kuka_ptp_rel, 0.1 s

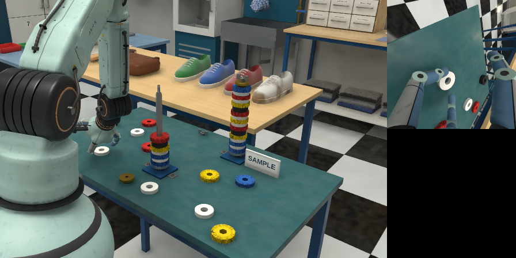R joints -29 44 128 130 37 -137, 318 347 42, 12 65 -75, 78 41 48, 94, tips 0 -15 147, 71 41 147, -58 34 146. Torso joints 279. Base. Camera -340 -626 612, 70 58 -41, 65 -76 2

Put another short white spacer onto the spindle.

PTP_REL {A1 -0.13, A2 0.19, A3 -0.27, A4 0.06, A5 -0.07, A6 0.08}
GRIP(94.1)
